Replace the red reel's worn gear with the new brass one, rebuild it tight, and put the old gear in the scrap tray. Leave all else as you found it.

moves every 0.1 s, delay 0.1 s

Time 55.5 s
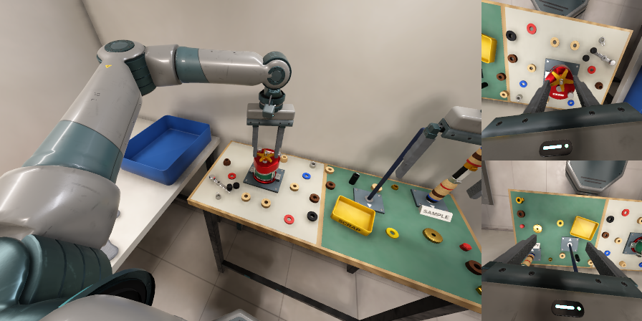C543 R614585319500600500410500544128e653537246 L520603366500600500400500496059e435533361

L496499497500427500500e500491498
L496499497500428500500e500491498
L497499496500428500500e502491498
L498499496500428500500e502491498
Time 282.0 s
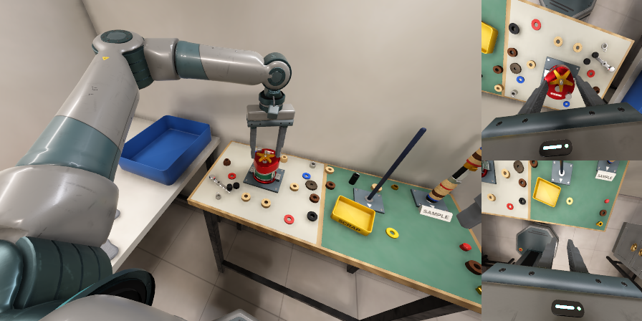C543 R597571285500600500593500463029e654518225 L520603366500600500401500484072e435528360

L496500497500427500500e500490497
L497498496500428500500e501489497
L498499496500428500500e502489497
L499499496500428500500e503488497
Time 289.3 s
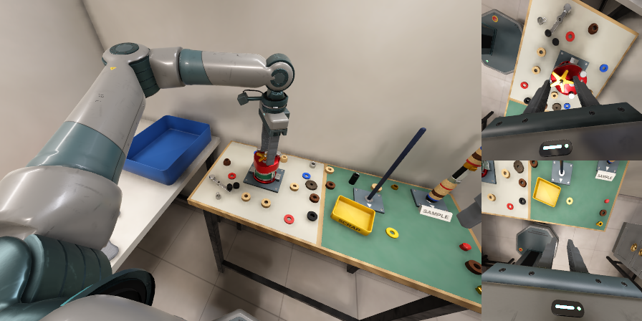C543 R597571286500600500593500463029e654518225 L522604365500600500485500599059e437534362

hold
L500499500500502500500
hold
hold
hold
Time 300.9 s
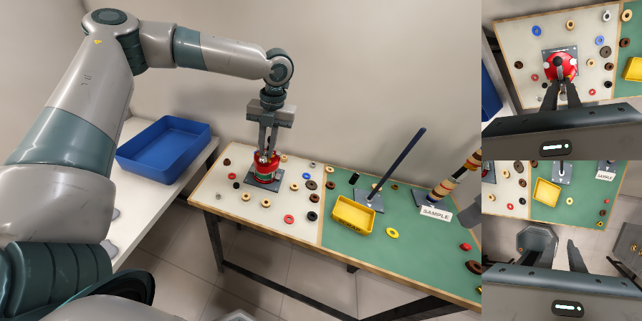C543 R597571286500600500593500463029e654518225 L520601365500600500593500464019e436520358

hold
hold
L499498499
L499490499
L498480498500501500500e499489496
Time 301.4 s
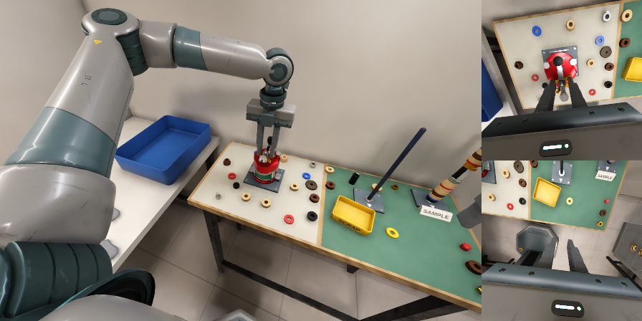C543 R597571285500600500593500463029e654518225 L520601365500600500593500464031e436520358

L494468497500508500500e494485494
L486463496500517500503e486486493
L474476493500523500500e474497495
L462496491500524500500e463507496
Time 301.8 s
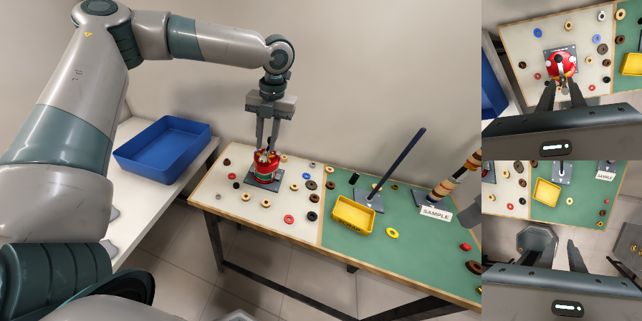C543 R597571285500600500593500463029e654518225 L518592364500600500590500457034e434515356

L453520489500524500500e455517497
L450534489500524500500
L456546490500525500500
L465554491500525500500
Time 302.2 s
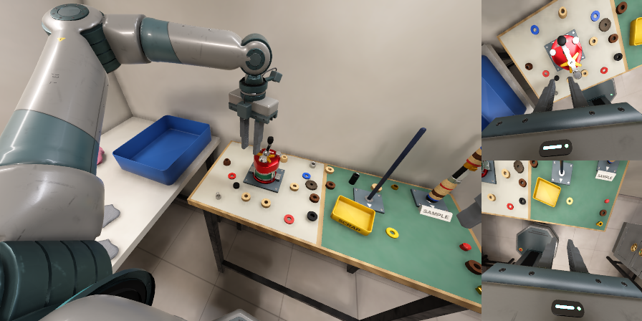C543 R597571286500600500593500463029e655518225 L505595361500600500575500434034e420519354

L478560494500525500500
L488561496500523500500e496534507
L495552498500519501500e501526507
L498540499500514500500e506520506
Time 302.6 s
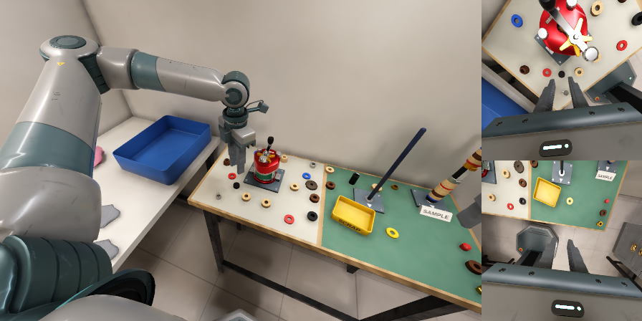C543 R597571286500600500593500463029e655518225 L496614359500600500553500415034e412531355

L499523499500508500500
hold
hold
hold
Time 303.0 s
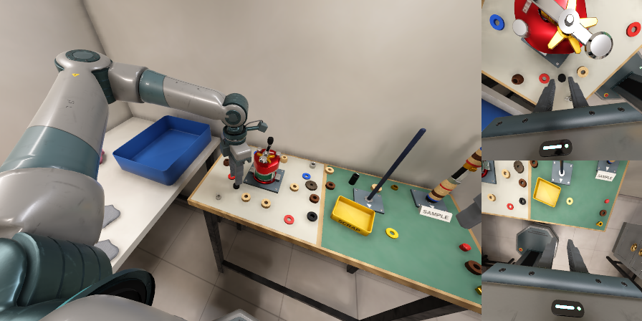C543 R597572286500600500593500463029e655519225 L495625359500600500542500409034e413537357

hold
L500509499
L501518499
L500524499
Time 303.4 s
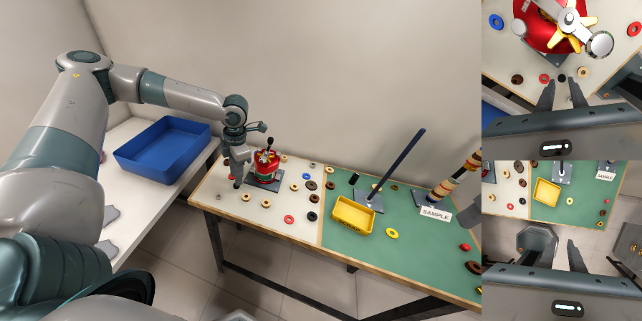C543 R597572286500600500593500463029e655519225 L495627359500600500542500409034e413537357

L500521500
L500513500
L500506499
hold
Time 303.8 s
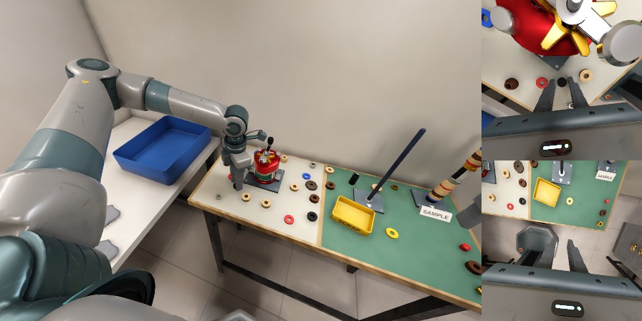C543 R597572286500600500593500463029e655519225 L496633359500600500542500409034e414541358

hold
hold
L499499499500500500466
hold
hold
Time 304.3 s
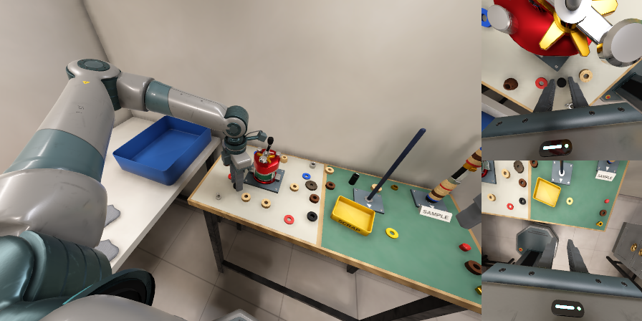C543 R597572286500600500593500463029e655519225 L496634359500600500542500409029e414541358

hold
L500496500
L500490500
L500485500
L499482499
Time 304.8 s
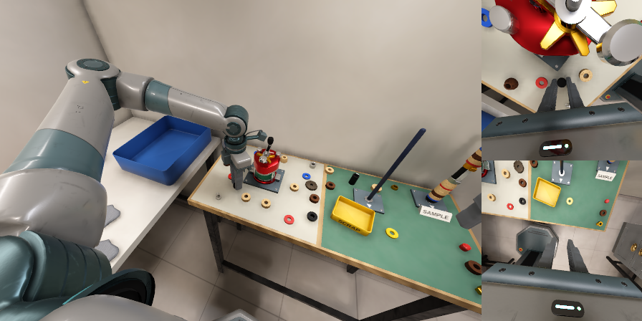C543 R597572286500600500593500463029e655519225 L496633359500600500542500409023e414541358

L499485499
L499490499
L500495499
hold
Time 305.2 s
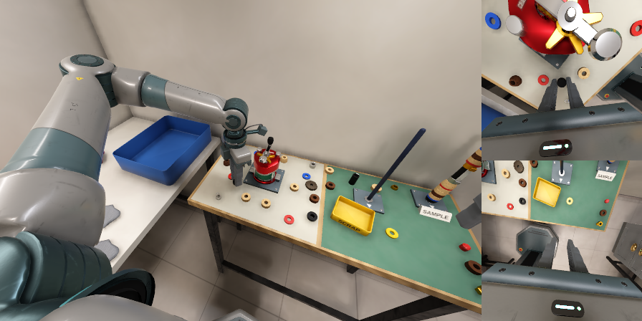C543 R597572286500600500593500463029e655519225 L495628359500600500542500409023e413539357

hold
hold
L500490499500490500500e501492499
L500479499500477500500
L500464499501459500500
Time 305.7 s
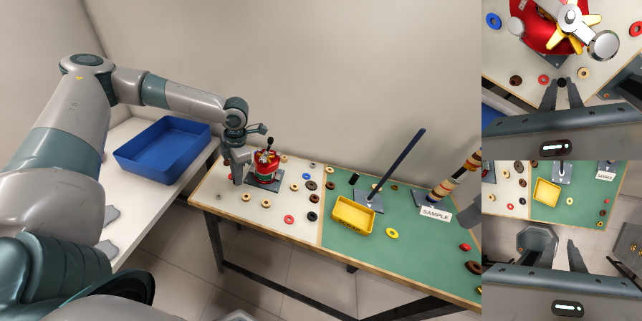C543 R597572286500600500593500463029e655519225 L496627359500600500543500410023e413538357

L501454499500446500500e499474494
L504450500500438500500e503470494
L509450502500435500500e510469495
L517454503500433500500e518470497
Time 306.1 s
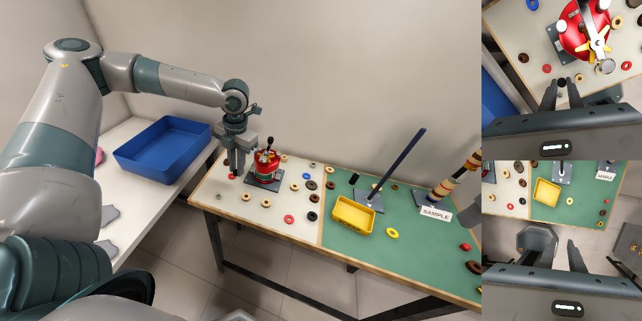C543 R597571286500600500593500463029e655518225 L496614359500600500584500446023e413530355

L524457504500433500500e525469498
L532462506500433500500e533469499
L538466507500433500500e539470499
L541470508500435500500e543472499
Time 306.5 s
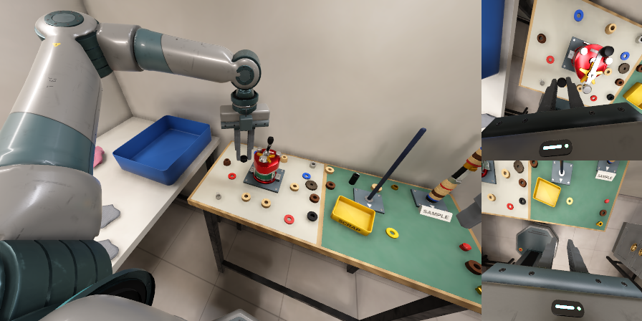C543 R597571286500600500593500463029e655518225 L503599361500600500598500520023e420519354

L540474508500439499500e542475498
L533485507501444499500e536481498
L525496505501451499500e528488498
L514507503501465499500e518496500
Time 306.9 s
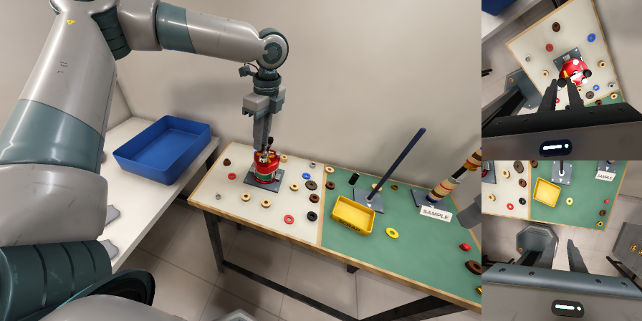C543 R597571286500600500593500463029e654518225 L516590364499600500560501580023e433510353

L506511501500481499500
L500510500
hold
hold
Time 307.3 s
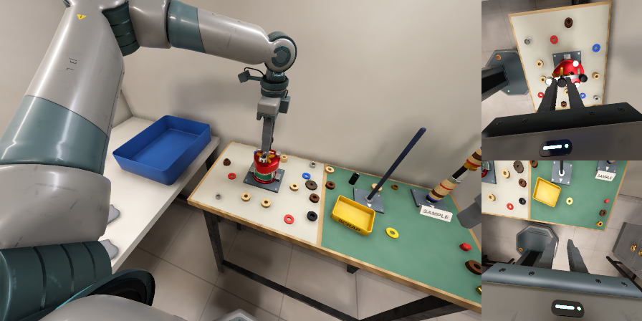C543 R597571286500600500593500463029e654518225 L520593364500600500533500594023e437509353

hold
hold
L500500499
L500502499
L500503499
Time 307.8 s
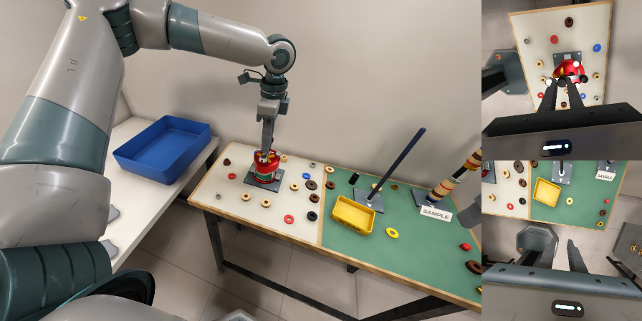C543 R597571286500600500593500463029e654518225 L520594364500600500533500594023e437509353

L499504499
L499504499
L499505499
hold
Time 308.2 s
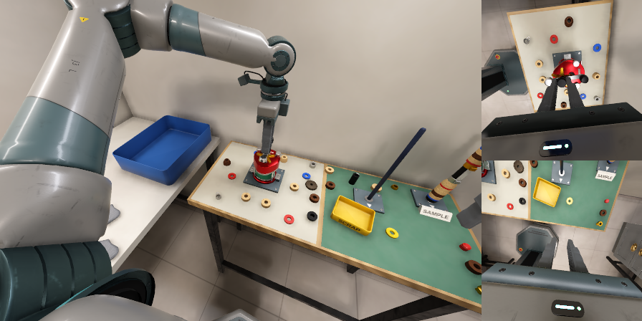C543 R597571286500600500593500463029e654518225 L520595364500600500533500594023e437510354

hold
L499500500
L498496500
hold
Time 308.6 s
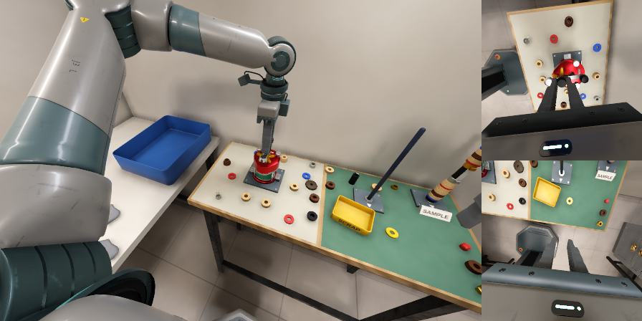C543 R597571286500600500593500463029e654518225 L520595365500600500533500594023e437510354

hold
L498498499
L498501499
L499503499
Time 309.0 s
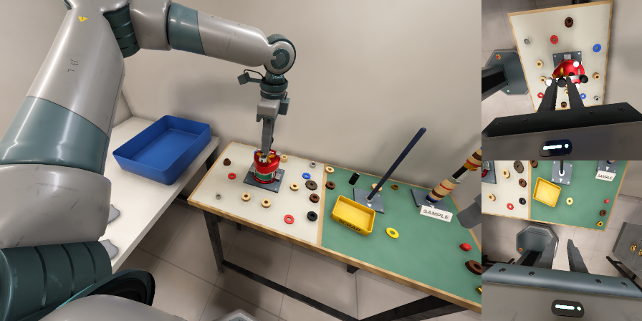C543 R597571286500600500593500463029e654518225 L520594364500600500533500594023e437509354

L499504499
L499504499
L499503499
L499502499
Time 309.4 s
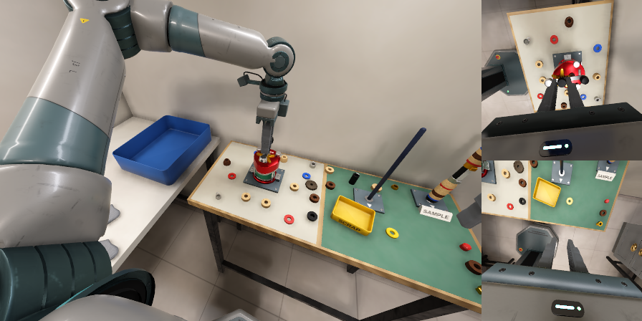C543 R597571286500600500593500463029e654518225 L520595364500600500533500594023e437510354

L500501499
hold
hold
L500500499500524500500
L501500499500548500500e501512505
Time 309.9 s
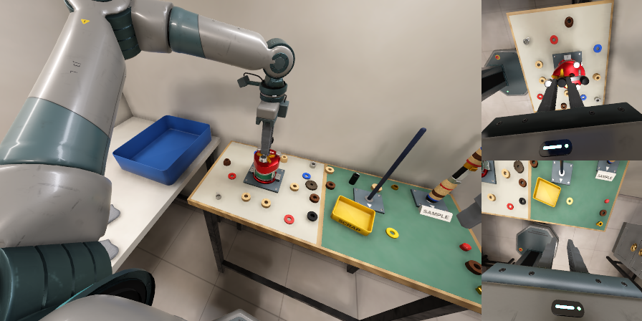C543 R597571285500600500593500463029e654518225 L520596365500600500533500594023e437510354

L501500499500568500500
L501500498500574500500
L501500498500576500500e499518507
L500500498500577500500
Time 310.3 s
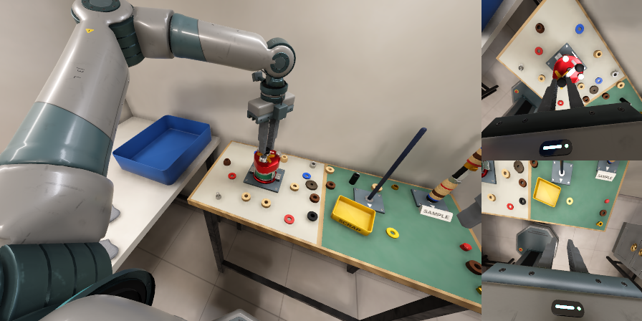C543 R597571285500600500593500463029e655518225 L520596365500600501588500548023e437514356

L500500498499577500500e500515506
L500500498499577500500
L500500498499576500500
L500500498500576500500e501516505
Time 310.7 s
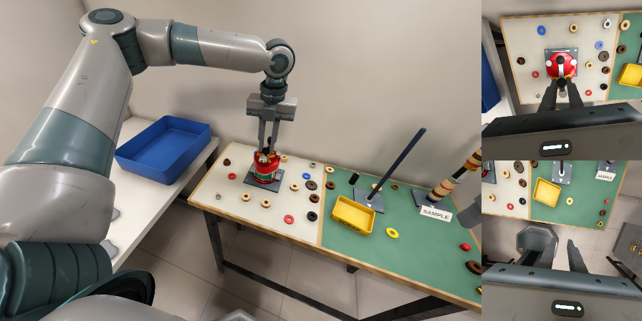C543 R597571285500600500593500463029e654518225 L520596365500600500593500463023e436520357

L499500498500576500500
L499500498500576500500e502513504
L499500498500575501500
L499500498500574501500
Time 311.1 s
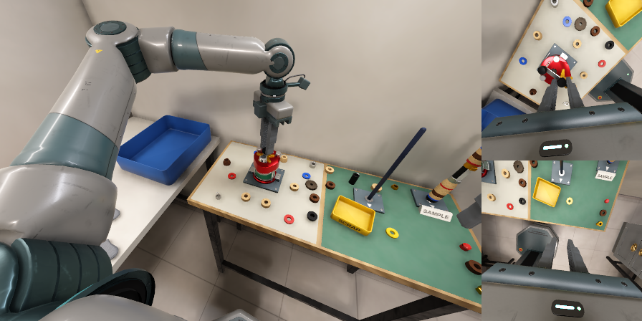C543 R597571285500600500593500463029e654518225 L520596364500600500531500405023e435524359

L499500499500573500500e501511503
L499500499500573500500
L499500499500572500500
L499500499500572500500
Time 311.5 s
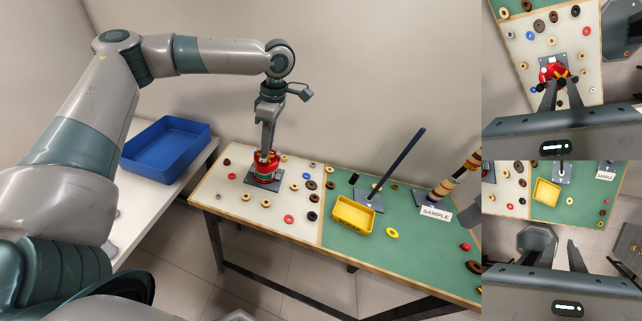C543 R597571285500600500593500463029e654518225 L520596364500600500449500414023e435528360

L499500500500572500500e502512503
L499500500500572500500
L499500500500572500500e501508502
L499500500500572500500
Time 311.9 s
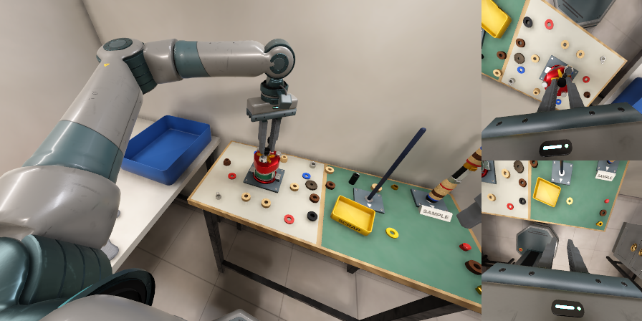C543 R597571286500600500593500463029e654518225 L520596364500600500402500480023e436532361

L499500500500572500500
L500500500500573500500e502510502
L500500500500573500500
L500500500500572500500
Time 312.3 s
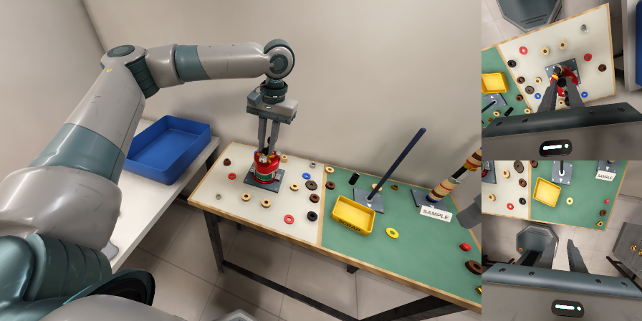C543 R597571286500600500593500463029e655518225 L520596364500600500420500560023e436535362

L500499500500563499500e501506501
L501497500500542499500
L501496499
hold
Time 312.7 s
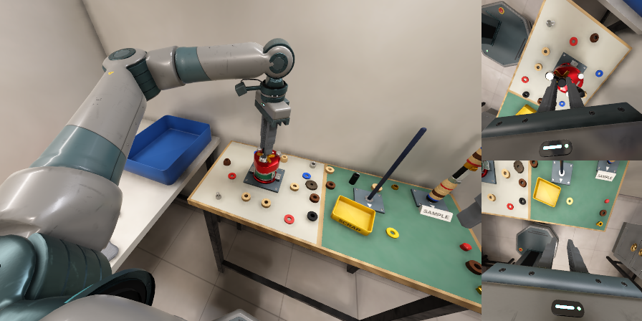C543 R597571286500600500593500463029e654518225 L520596364499600500473500596023e436537362

hold
hold
L501497499500477499510
L501498499500453499506
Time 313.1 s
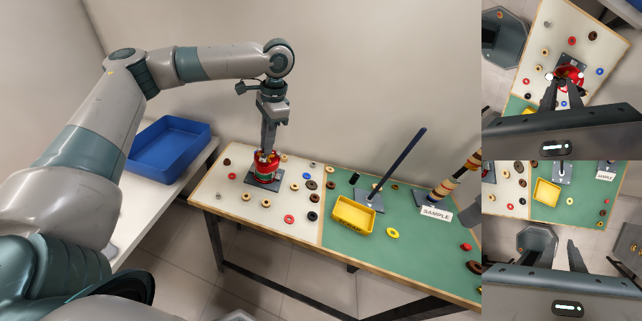C543 R597571285500600500593500463029e654518225 L520596364500600500475500597024e436537362

L500500499500434500500e501493499
L500501500500429500500
L499500500500428500500
L500499499501427500500
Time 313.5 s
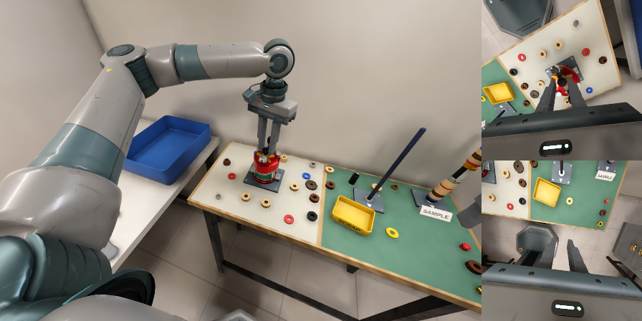C543 R597571285500600500593500463029e654518225 L520596364500600500418500557029e435535362

L499499499500427500500e500490498
L499499499500427500500
L499499499500428500500
L499499499500428500500
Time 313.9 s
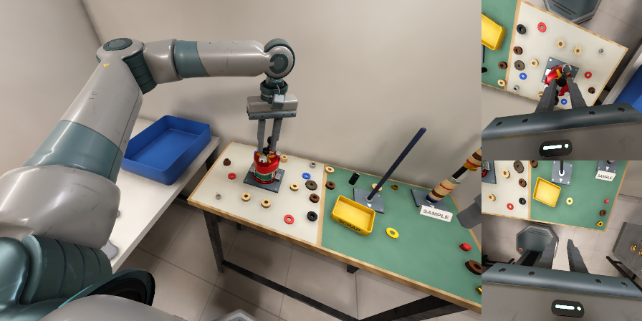C543 R597571285500600500593500463029e654518225 L520596364500600500403500476029e435532361

L499499499500428500500e502491498
L499499499500427500500
L500499499500427500500
L499499499500427500500e501488497
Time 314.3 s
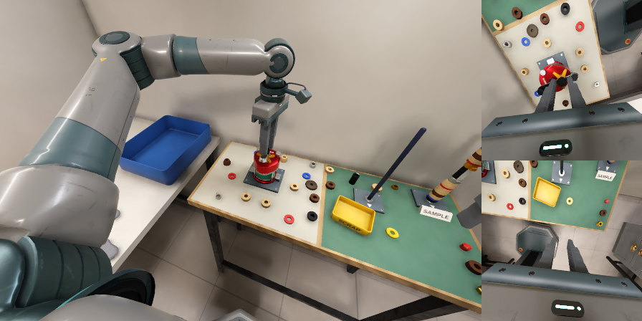C543 R597571285500600500593500463029e654518225 L520596364500600500453500412029e435529360

L499499500500428500500
L499499500500428500500
L499499499500428500500e503489497
L500499499500427500500
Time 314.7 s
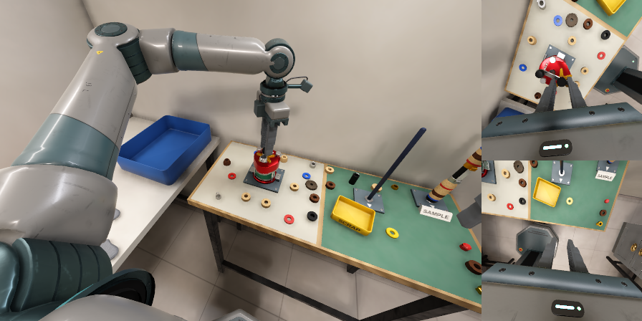C543 R597571285500600500593500463029e654518225 L520596364500600500534500406029e435525359

L500499499500427500500
L499499499500426500500e503487496
L499499499500425500500
L499499500501424500500
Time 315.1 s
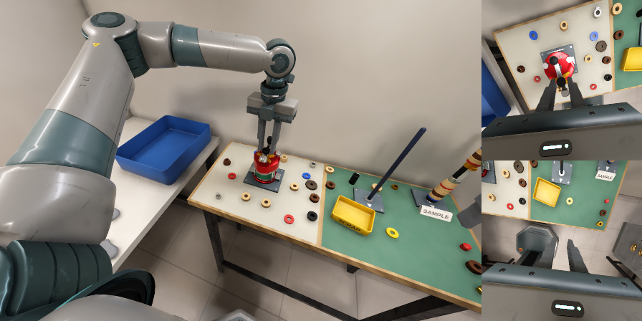C543 R597571285500600500593500463029e654518225 L520596364500600500593500463029e436521358

L499499499500424500500e504485495
L499499499500424500500
L499499499500424499500
L499499499501424499500e504484494
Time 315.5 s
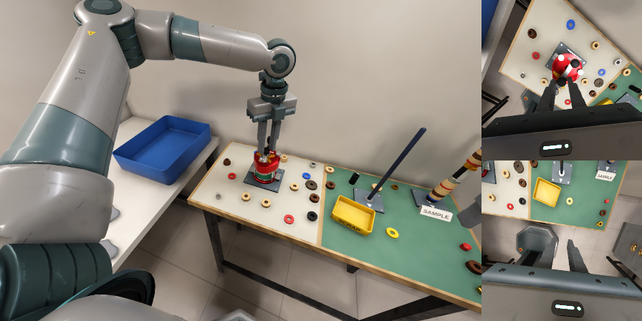C543 R597571286500600500593500463029e654518225 L520596364500600500588501548029e437515356

L499499499501430500500
L499499500500451500500
L499499499500480500471
L500499500500517499500
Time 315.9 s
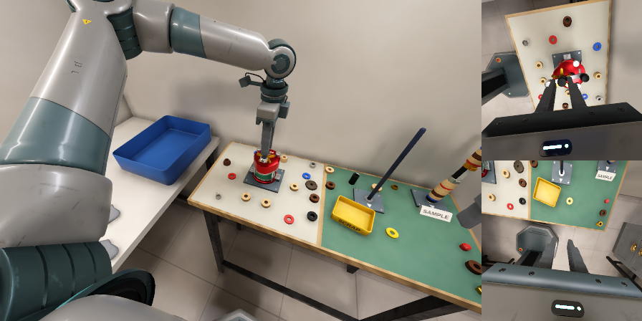C543 R597571286500600500593500463029e654518225 L520596364500600500533500594027e438510354

L499499499500547500500e499511505
L499499499500566500500
L499499499500572500500
L499499499500574500500e498517506
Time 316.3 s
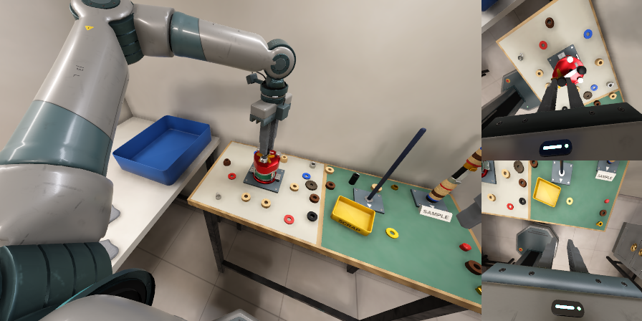C543 R597571285500600500593500463029e654518225 L520596364500600500575500567023e437513355

L499499499500574500500
L500499499500574500500
L500499499500574500500e501514505
L500499499500574500500
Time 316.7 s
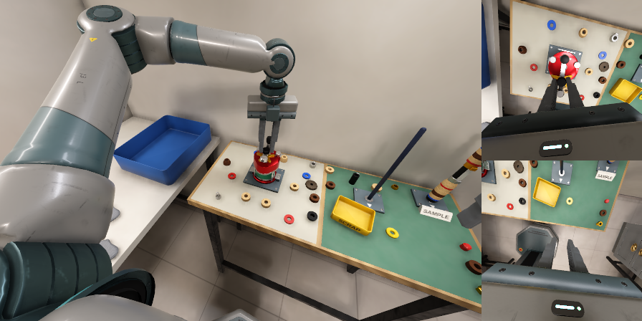C543 R597571285500600500593500463029e654518225 L520596364500600500599500487023e436518357

L500499499500574500500
L500499499500574500500e501515505
L500499499500574500500
L500499499500574500500e502512504
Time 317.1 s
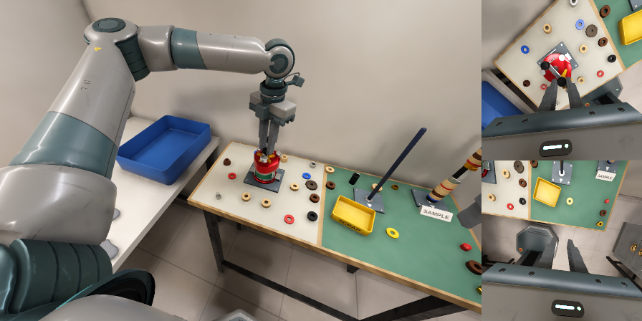C543 R597571285500600500593500463029e654518225 L520596364500600500555500417023e435523359

L500499499500574500500
L500499499500574500500
L500499499500574500500e502512503
L500499499500574500500
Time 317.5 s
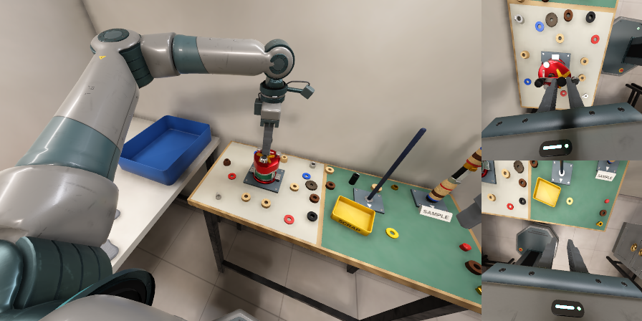C543 R597571285500600500593500463029e654518225 L520596364500600500474500404023e435528360

L500499499500574500500
L500499499500574500500e503511503
L500499499500574500500
L500499498500574500500e502508502
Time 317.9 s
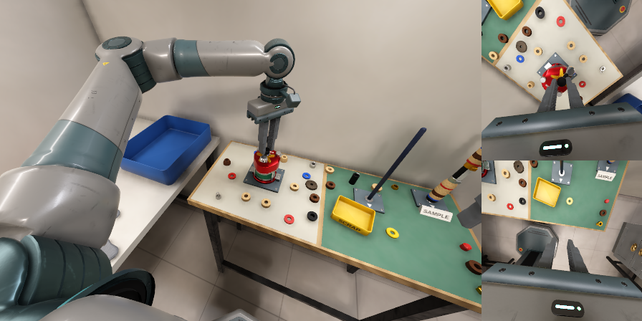C543 R597571285500600500593500463029e654518225 L520596364500600500410500457023e435531361

L500499498500574500500
L500499498500574500500
L500499498500574500500e502509502
L500499498500571500500
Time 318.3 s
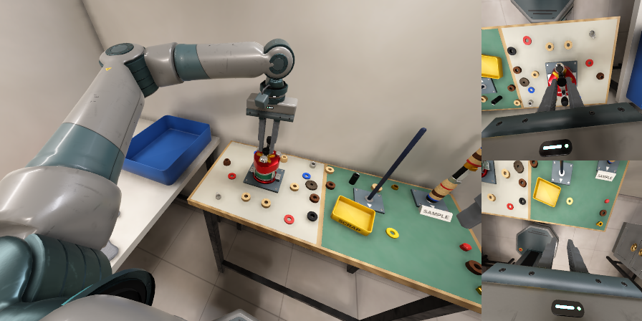C543 R597571285500600500593500463029e654518225 L520596364500600501408500540023e435534361

L500499498500552500500
L500499498500527500510
L499499499500489500506
L499499499500458500500e502494499
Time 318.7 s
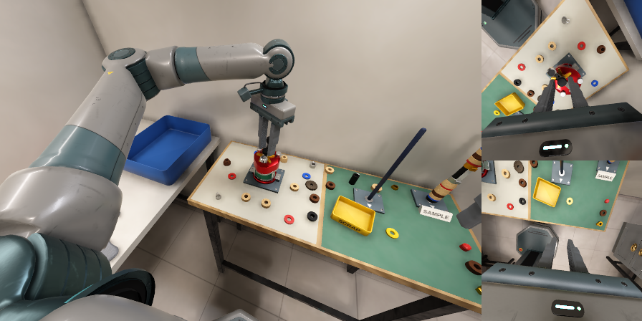C543 R597571285500600500593500463029e654518225 L520596364500600500442500582032e435537362

L499499500500436500500
L499499499500428500500
L499499499500427500500e500490498
L499499499500426500500
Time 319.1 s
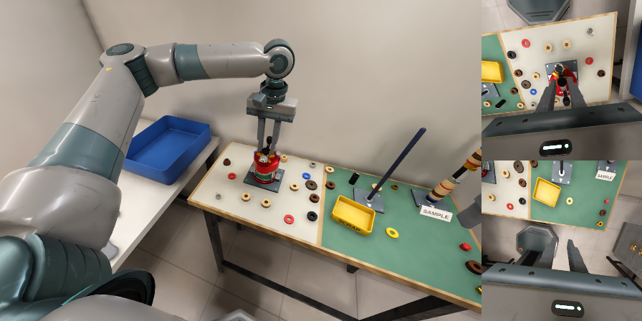C543 R597571285500600500593500463029e654518225 L520596364500600500404500526029e435534361

L499499499500426500500
L500499499500426499500e501491498
L500500499500426499500
L499499499500426500500
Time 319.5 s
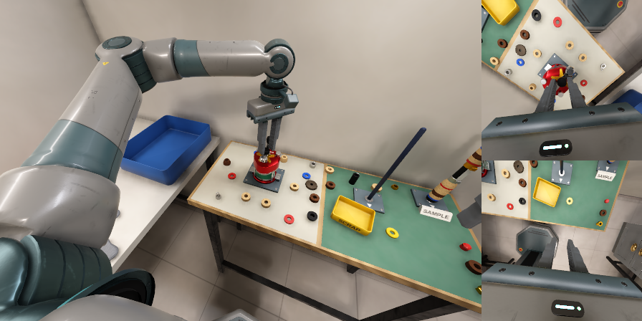C543 R597571285500600500593500463029e654518225 L520596364500600500417500445029e435531361

L499499499500426500500e502490498
L499499499500426500500
L499499500500426500500e502488497
L499499500500427500500
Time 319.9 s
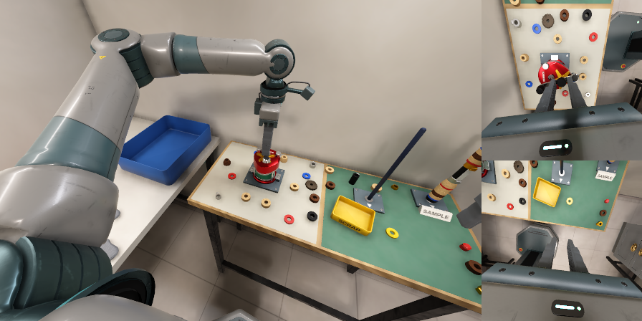C543 R597571286500600500593500463029e654518225 L520596364500600500488500401029e435528360

L499499499500427500500
L499499499500426500500e502488497
L500499499500426499500
L499499499500426499500
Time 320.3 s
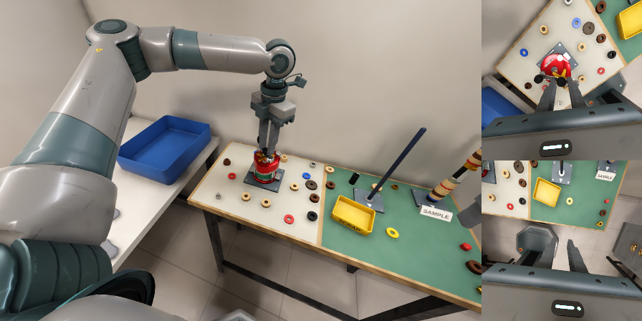C543 R597571285500600500593500463029e654518225 L520596364500600500566500425029e436524359

L499499499500426499500e503487496
L499499499500426500500
L499499500500426500500
L500499499500426500500e505486495
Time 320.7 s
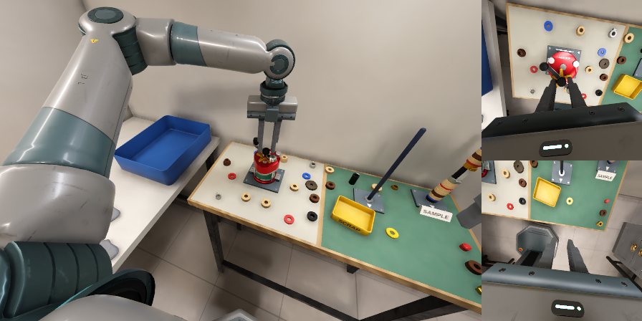C543 R597571285500600500593500463029e654518225 L520596364500600500600500501029e436519357

L499499499500426500500
L500499499500426500500e505483494
L499499499500427499500
L499499500500443499500
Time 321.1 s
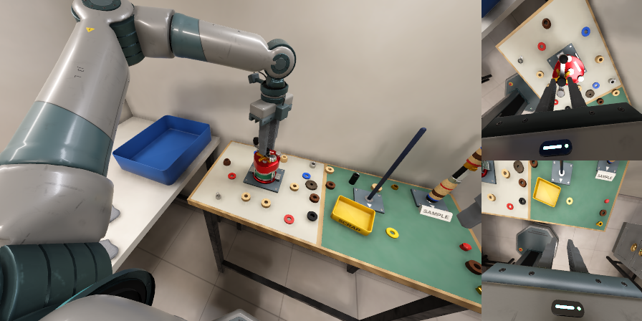C543 R597571285500600500593500463029e654518225 L520596364500600500564500577029e437514356

L499499500500467500500
L499499499500487500500
hold
hold
